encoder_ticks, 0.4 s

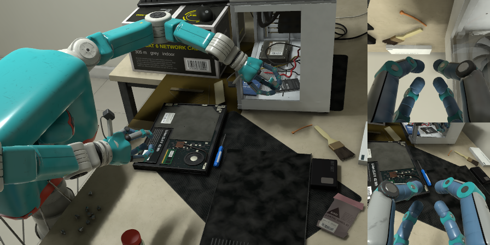R joints 126 52 -117 137 162 33 71, 388 26 216, 37 86 -36, 73 -51 -45, 26, tips 0 -19 123, 20 0 123, 0 20 123, -20 0 123. L joints 48 78 -38 100 50 -52 1, 625 447 136, 77 6 -63, -49 68 -54, 20, tips 0 17 124, 16 0 123, 0 -16 123, -17 0 124. Torso joints 276. Camera 906 -751 936, -37 72 -59, 92 36 -14
3477,2636,718,3612,3893,2423,2857,26,0,-19,123,20,0,123,0,20,123,-20,0,123,2591,2933,1615,3189,2616,1455,2060,20,0,17,124,16,0,123,0,-16,123,-17,0,124,276

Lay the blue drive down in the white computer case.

3480,2628,718,3607,3899,2424,2857,26,0,-19,123,19,0,123,0,20,123,-20,0,123,2592,2963,1615,3118,2746,1518,1922,20,0,17,123,17,0,123,0,-16,123,-17,0,123,276
